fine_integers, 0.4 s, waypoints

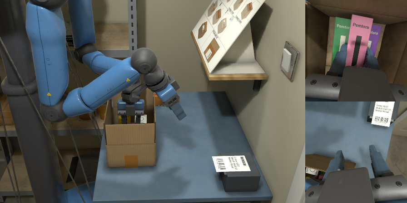R 426 -196 256, 47 17 -86, 35 -94 0, 55. L 273 -109 101, -1 -31 -95, -100 3 0, 38. Base. Camera 311 -1073 834, 4 85 -53, 100 -4 1
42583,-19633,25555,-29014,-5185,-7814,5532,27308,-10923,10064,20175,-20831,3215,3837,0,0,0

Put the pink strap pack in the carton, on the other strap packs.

42570,-19596,25584,-29011,-5205,-7821,5532,27298,-10903,10064,20177,-20827,3211,5365,-16,2,0
